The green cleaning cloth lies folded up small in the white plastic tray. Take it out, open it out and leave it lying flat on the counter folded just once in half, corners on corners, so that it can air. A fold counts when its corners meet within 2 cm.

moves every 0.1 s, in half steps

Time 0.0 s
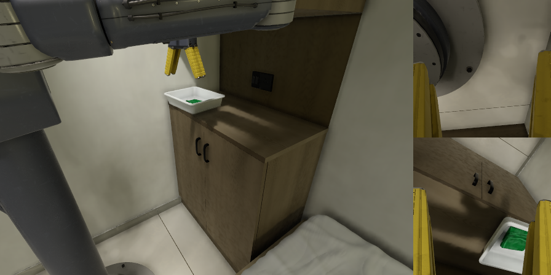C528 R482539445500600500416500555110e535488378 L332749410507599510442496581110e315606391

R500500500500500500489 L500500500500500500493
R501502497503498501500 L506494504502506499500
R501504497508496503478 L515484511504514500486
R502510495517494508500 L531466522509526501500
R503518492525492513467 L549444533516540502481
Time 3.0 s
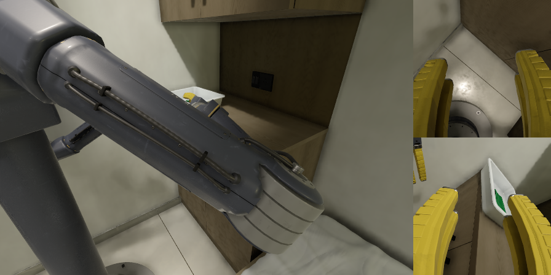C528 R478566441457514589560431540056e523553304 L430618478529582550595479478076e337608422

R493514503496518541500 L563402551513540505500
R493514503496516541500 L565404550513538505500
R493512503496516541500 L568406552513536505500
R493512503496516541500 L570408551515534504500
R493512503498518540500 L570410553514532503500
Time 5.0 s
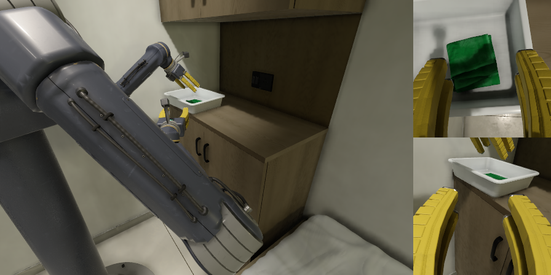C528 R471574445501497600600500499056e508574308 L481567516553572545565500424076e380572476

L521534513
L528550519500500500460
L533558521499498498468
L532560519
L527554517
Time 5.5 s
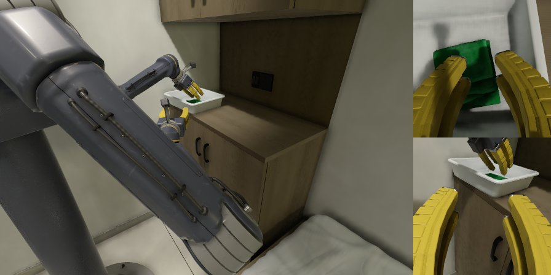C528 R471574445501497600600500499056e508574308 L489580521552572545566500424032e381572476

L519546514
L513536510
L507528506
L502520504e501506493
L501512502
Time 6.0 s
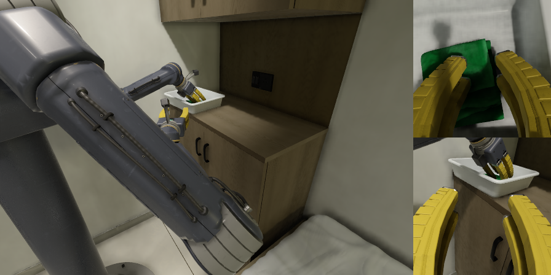C528 R471574445501497600600500499056e508574308 L491588523553572545565500424032e381572476

L502506499
hold
L500500500
L500500500500500500468
hold
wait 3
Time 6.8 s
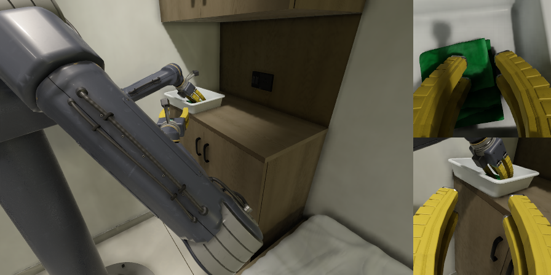C528 R471574445501497600600500499056e508574308 L492589523553572545565500424028e381572475

hold
hold
hold
hold
hold
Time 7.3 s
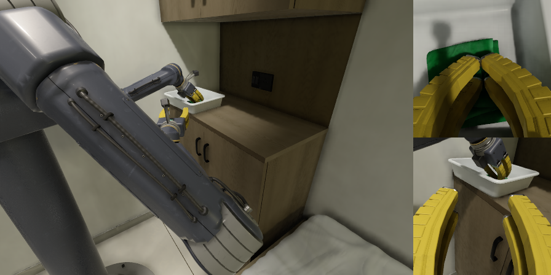C528 R471574445501497600600500499056e508574308 L492589523553572545565500424000e381573475

hold
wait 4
L501500502500500500533
hold
L500498500
hold
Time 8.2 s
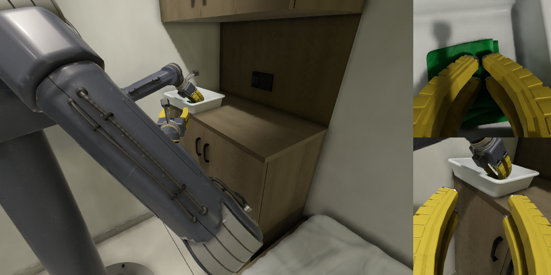C528 R471574445501497600600500499056e508574308 L492588523553572545565500424009e381572475

L500500500
hold
hold
hold
hold
L500496500
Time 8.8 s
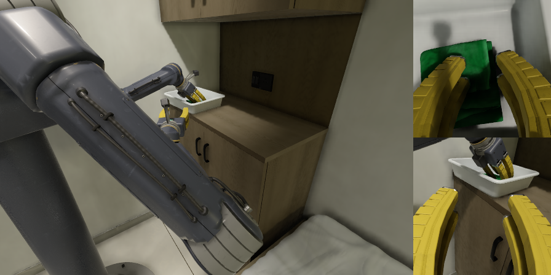C528 R471574445501497600600500499056e508574308 L492589523553572545565500424035e381572475

L502490499
L503484497
L504482494500498500500
L505482487500496500500
L508484483500496500500
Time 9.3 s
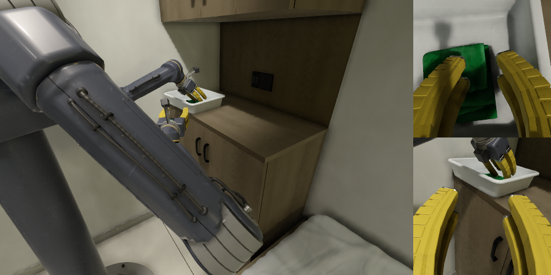C528 R471574445501497600600500499056e508574308 L493584521552572546567500425035e383572475

L506490484500496500500
L504494489
hold
hold
hold
L497502503
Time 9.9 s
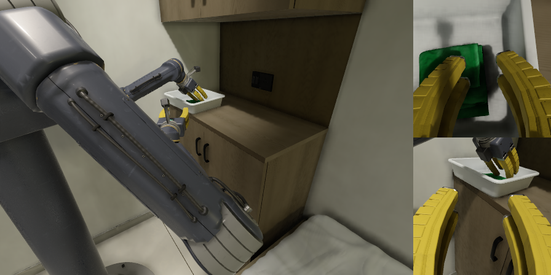C528 R471574445501497600600500499056e508574308 L493583519551572547568500426035e385572473

L494506507
L491512510
L489516511
L492518508
L497520503
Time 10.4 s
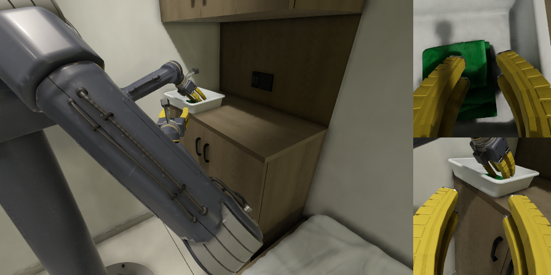C528 R471574445501497600600500499056e508574308 L491586522551572547568500426035e382572474

L500518500
L500512500
L500506500
hold
hold
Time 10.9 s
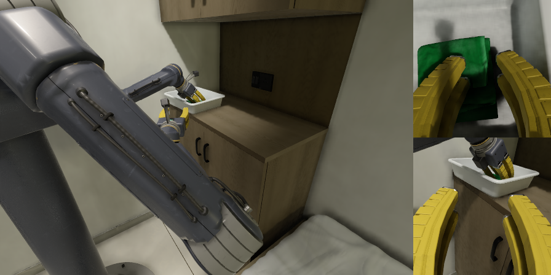C528 R471574445501497600600500499056e508574308 L491589522551572547568500426035e382573474

L500500500500500500465
hold
hold
hold
hold
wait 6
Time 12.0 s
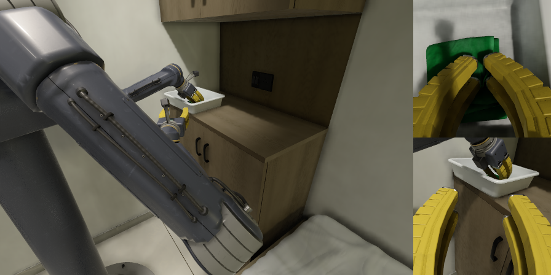C528 R471574445501497600600500499056e508574308 L491589522551572547568500426002e382573474

hold
hold
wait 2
L500500500500500500537
hold
hold
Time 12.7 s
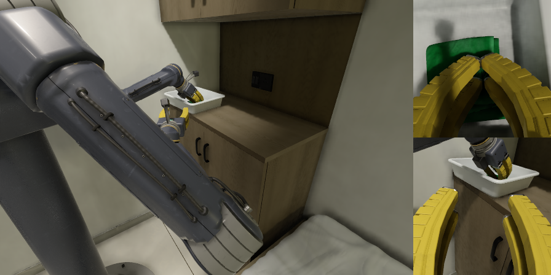C528 R471574445501497600600500499056e508574308 L491589522551572547568500426000e382573474

hold
hold
hold
hold
hold
hold
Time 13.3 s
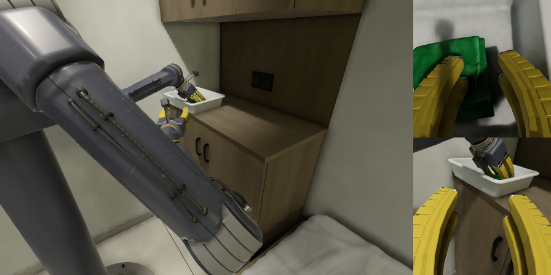C528 R471574445501497600600500499056e508574308 L491589522551572547568500426038e382573474

L500500500503500501500
L500498500504500505500
L500494500505500507500
L502490499508498508500
L502490499508498508500
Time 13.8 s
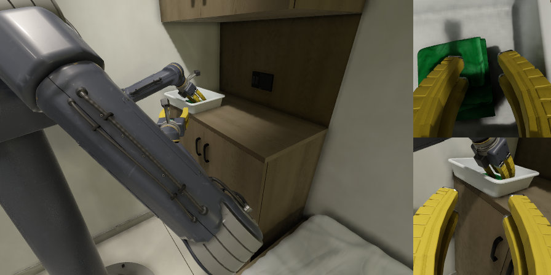C528 R471574445501497600600500499056e508574308 L492587521547572551568507427038e383572474

L501494497508500508500
hold
L500498500
hold
L500500500
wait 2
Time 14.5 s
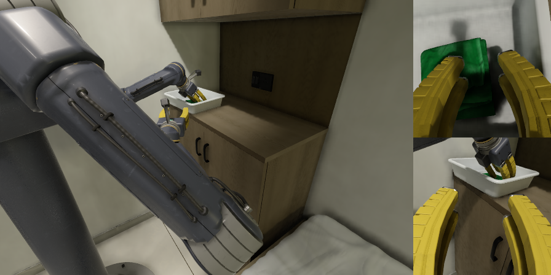C528 R471574445501497600600500499056e508574308 L492587521546572553568510427039e385572474

L498504501
L497508503
L495512504
L495512504
L496512502
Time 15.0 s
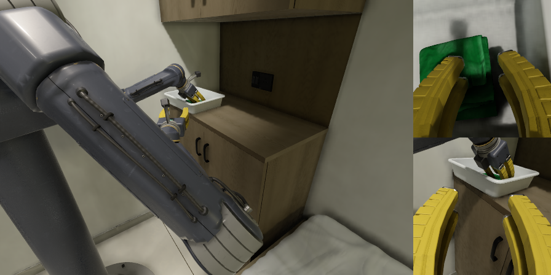C528 R471574445501497600600500499056e508574308 L491589522546572553568510427038e383572474

L496508502
L498506501
hold
hold
L500500500500500500461
hold
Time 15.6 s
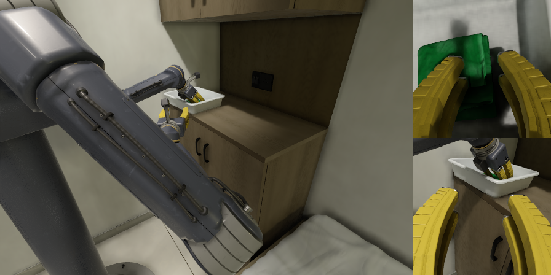C528 R471574445501497600600500499056e508574308 L490590522545572553568511427038e383573474

hold
hold
hold
hold
hold
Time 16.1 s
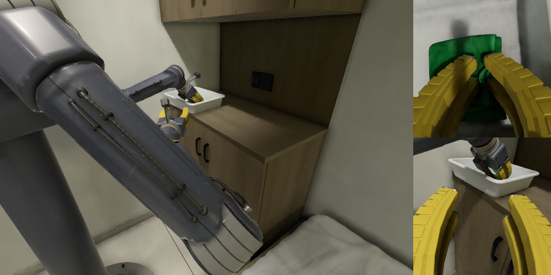C528 R471574445501497600600500499056e508574308 L490590522545572553568511427004e383573474

hold
hold
hold
hold
L500496500
L499488498499502498500
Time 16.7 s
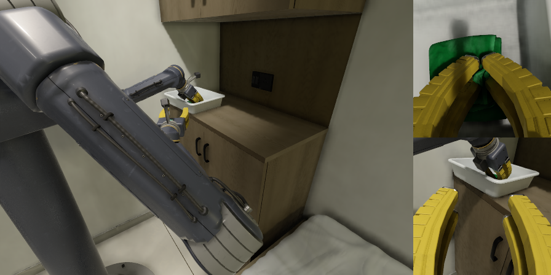C528 R471574445501497600600500499056e508574308 L490590522545572553568511427002e383572474

L497476497500502496500e497504499
L494464496502502495500
L493450494501502493500
L492436492502504490500
L489424489502506488500
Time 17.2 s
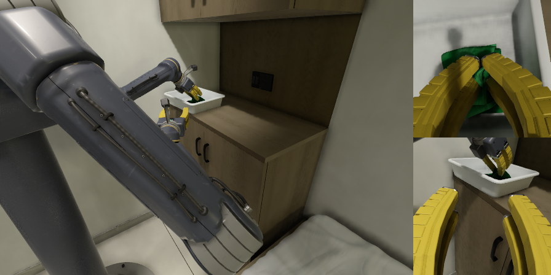C528 R471574445501497600600500499056e508574308 L489579521551568552566507425002e381573475

L486414488503506488500
L485402485505506487500e495494509
L483394481506506484500e501494506
L482388477507506482500
L479386476507506482500
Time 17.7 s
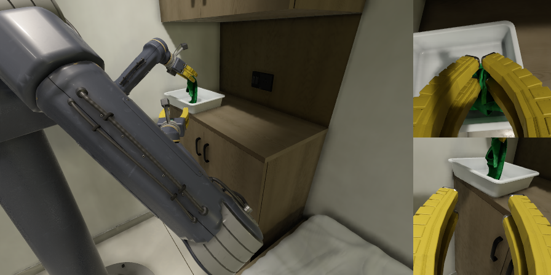C528 R471574445501497600600500499056e508574308 L484552516563558552563502422002e379571478

L477386473508506483500e507484512
L477386471510506483500e513482510
L479390466513504484500e515482509
L477396462513504484500e518480507
L480408454511504485500e520484502
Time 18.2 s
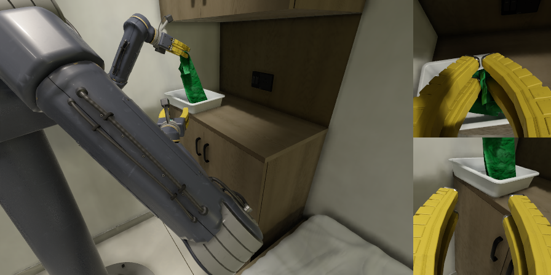C528 R471574445501497600600500499056e508574308 L478522507574542553559500419002e382566481

L481420451509504485500e521488498
L484432448510504487500e523492492
L487442445510504487500e523496488
L491454439510504487500e523500483
L493464438508504488500e524504479
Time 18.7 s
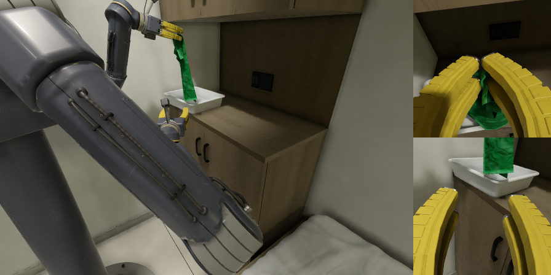C528 R471574445501497600600500499056e508574308 L474505493580527553556500417002e389564479

L496478441507502491500
L498488444506502493500
L500494450504502494500
L501498456502502495500
L500500465
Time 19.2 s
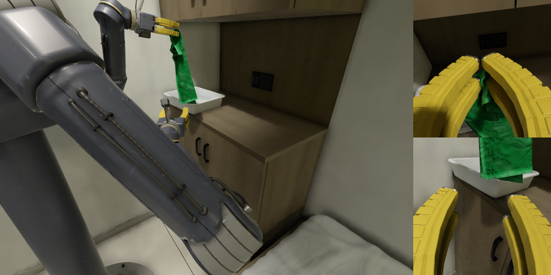C528 R471574445501497600600500499056e508574308 L473501478583519553554500416002e394566472

L501500471501502497500
L501500482
L502500488502500499500
hold
hold
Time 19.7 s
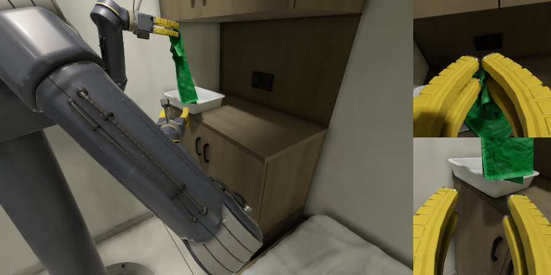C528 R471574445501497600600500499056e508574308 L473501473583518553554500416002e395567470

hold
hold
hold
hold
hold
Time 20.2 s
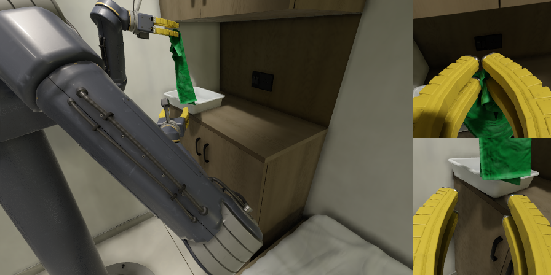C528 R471574445501497600600500499056e508574308 L473501474583518553554500416002e395567470

hold
hold
hold
hold
hold
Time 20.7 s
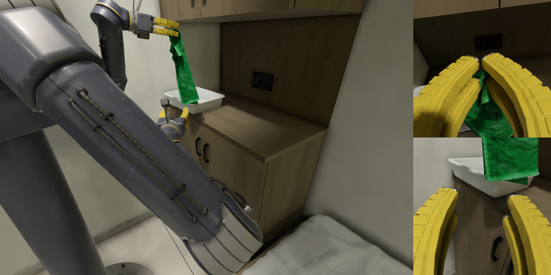C528 R471574445501497600600500499056e508574308 L473501474583518553554500416002e395567470

hold
hold
hold
hold
hold
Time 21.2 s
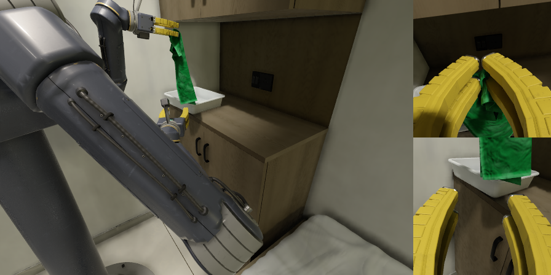C528 R471574445501497600600500499056e508574308 L473501474583518553554500416002e395567470

hold
hold
hold
R509500501497496499495
R522500499496488500491
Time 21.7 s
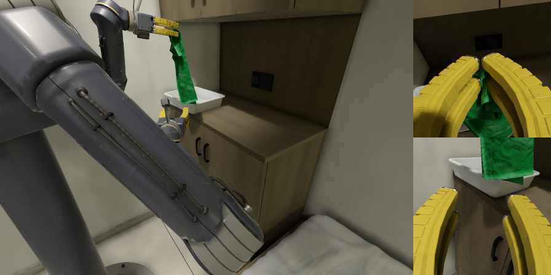C528 R472574445500498600600500500056e509573308 L473501474583518553554500416002e395567470

R542502497493478499500
R557502495490470498489
R559500496492466497500
R553502497493468499500
R549508497493470499496
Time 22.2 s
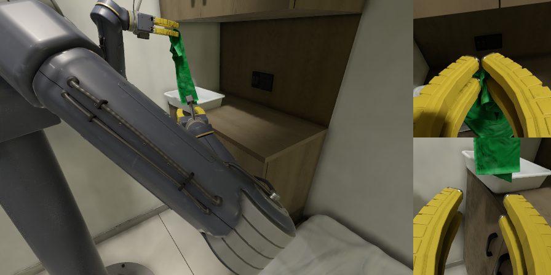C528 R485575444475504597597499525046e515563302 L473501474583518553553500416002e395567470

R552506504493464499500e496514515 L500500500
R558504514492456497500e530486550
R560498529494448496497e551470585
R553498538494446496500e551470613
R542500547495446498500
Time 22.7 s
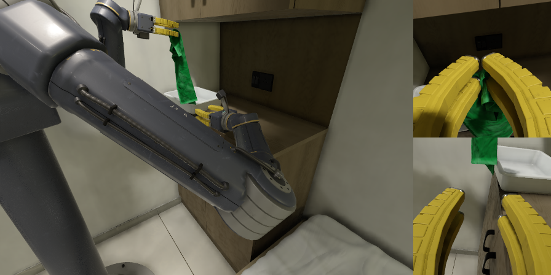C528 R500576449439511578579499562042e522561318 L473501474583518553554500416002e395567470

R530500555495448498500
R515500556495454498500
R502500556497464499500
R492502547497474499500
R490502533497484497500
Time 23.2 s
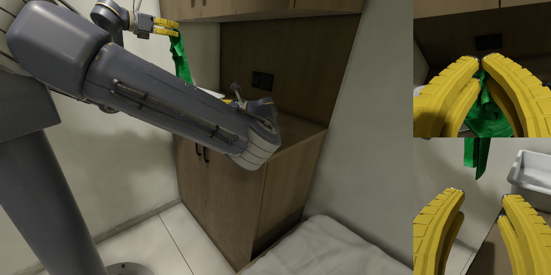C528 R504576463414513550550500587042e526556353 L473501474583518553554500416002e395567470

R494500518497492499500
R497500508500496500500
hold
hold
hold
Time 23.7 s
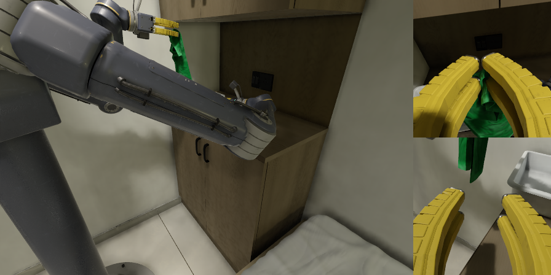C528 R503576466412513546546500589042e525554359 L473501474583518553554500416002e395567470

hold
hold
hold
hold
R500500500500500500495
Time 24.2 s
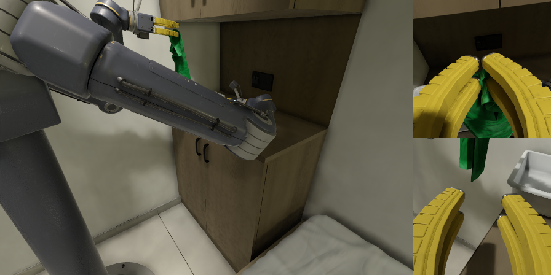C528 R503576466412514546546500589042e525554358 L473501474583518553554500416002e395567470

R490504502
R480506504501500502492
R465510509502500504500
R455510513502500504494
R453508518502500504500
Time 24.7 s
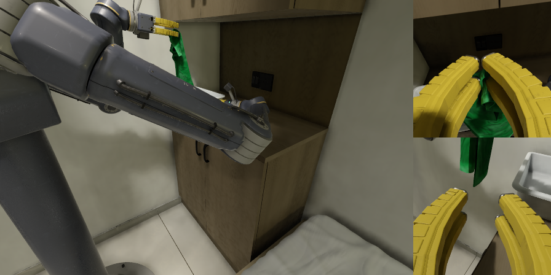C528 R496578467412512546546500589035e523558359 L473501474583518553554500416002e395567470

R460506519501500502496
R466502521
R468500522500500500494
R482500523
R496498521500502500495
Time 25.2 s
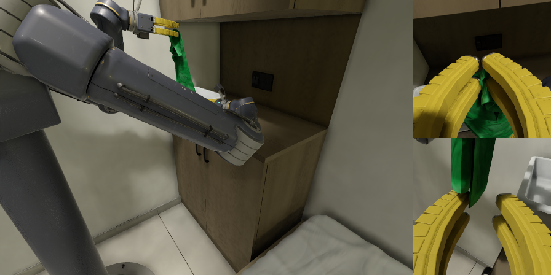C528 R487578473412511546546500589028e520561363 L473501474583518553554500416002e395567470

R507496521
R510496518500500500497
R508490514
R504486509
R502484504
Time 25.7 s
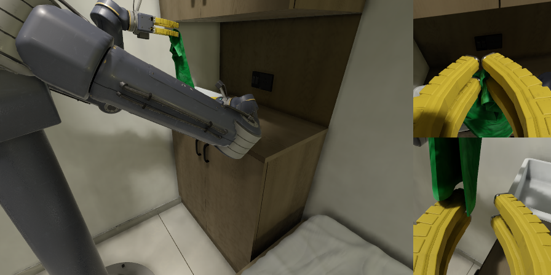C528 R489576477412511546546500589024e520559367 L473501474583518553554500416002e395567470

R501488502
hold
R500498500
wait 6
R500500500500500500476
hold
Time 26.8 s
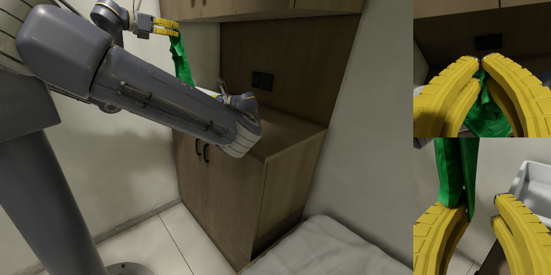C528 R489574478412511546547500589024e520559367 L473501474583518553554500416002e395567470

hold
hold
hold
hold
hold
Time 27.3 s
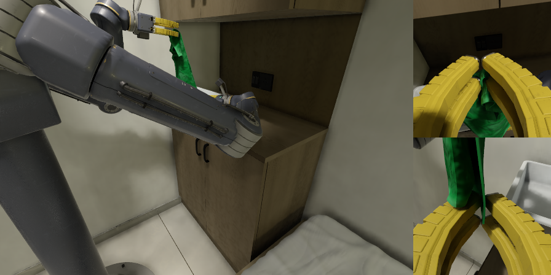C528 R489574478412511546547500589001e520559367 L473501474583518553554500416002e395567470

hold
hold
hold
hold
hold
R505498496501506497500 L498504501
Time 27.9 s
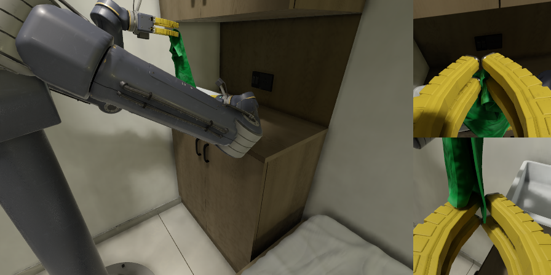C528 R489574478412511547547500588000e520559367 L473501474583518553554500416002e395567470

R509492490501516497500 L496508500
R513484479501530497500 L491512499
R517478469504544498500 L488518503
R526470459511558504500 L485526504e475522498
R530464452517564510500 L480530504499500503500
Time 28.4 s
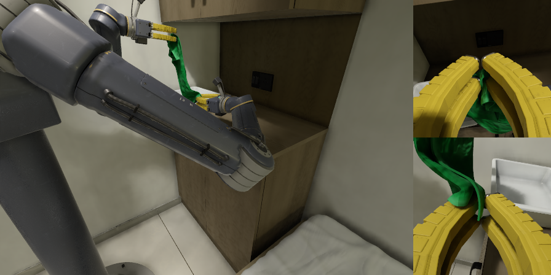C528 R494569470436508576576496565000e521564343 L470506474583518553553500415002e391570470

R531458450520564516500 L480534504
R530454452520560517500 L481542506
R528450458515552515500 L483550505499500503500
R523448466507546510500 L483556505
R516450476500536504500 L485552504
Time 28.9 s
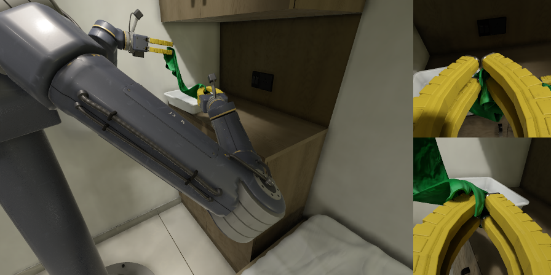C528 R501556459479494597598501521000e518566316 L465518476583520553554500416002e378578471

R510458483498526501500e577378487 L488546503
R511466485496522500500e560394498 L493540503
R509466485491524499500e546412506 L493542505498500501500
R504458489487524499500 L494550502
R499452494484524498500 L494558502499500503500e449524492
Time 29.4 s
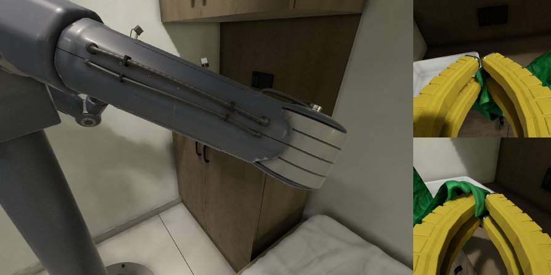C528 R502545455501501600600501499000e533538316 L463531476583520553554500416002e366584471

R491448499480520498500 L498562501e451524488
R479446507474512500500 L504562498e455522487
R471446513470508502500 L507562497
R464446518467504503500 L508562494499502503500
R461446521465502504500 L510560493
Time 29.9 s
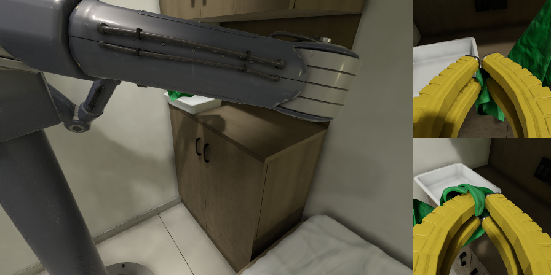C528 R495530458510526596599500490000e541519330 L465547476582522552553500415002e354589467

R457444523463500505500 L513562494
R455440521460498504500 L515566494498500501500
R455440521460500504500 L513564494
R458444520465500504500 L511558495499500503500
R468456516471500504500 L508548494
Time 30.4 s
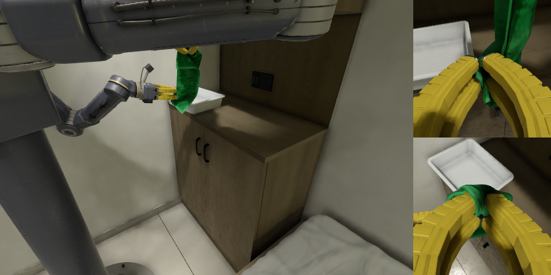C528 R484515464508555583600500490000e542493354 L468564474582524552554500416002e348592464

R480470509479500502500 L507532495
R487484506 L504518498
R494494502496500502500
hold
hold
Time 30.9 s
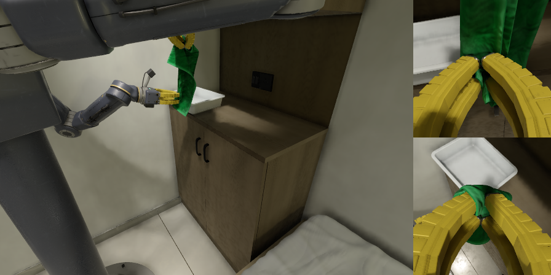C528 R482512465508561579600500490000e540484359 L469567474582524552553500416002e346593463

hold
hold
hold
hold
hold
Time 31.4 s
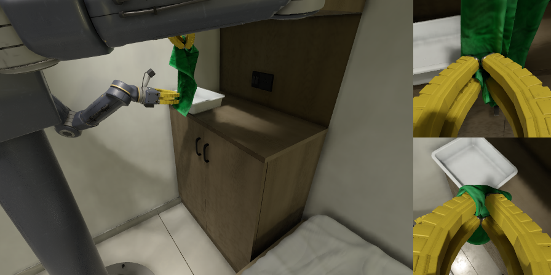C528 R482512465508561579600500490000e540484359 L469567474582524552553500416002e346593463

hold
hold
hold
hold
hold
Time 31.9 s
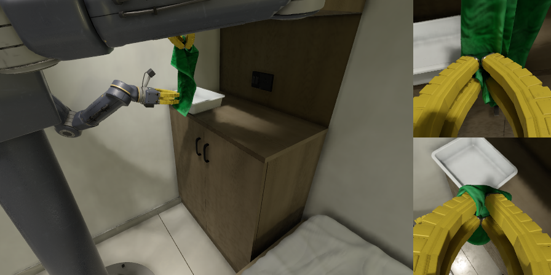C528 R482512465508561579600500490000e540484359 L469567474582524552553500415002e346593463

hold
hold
hold
hold
hold
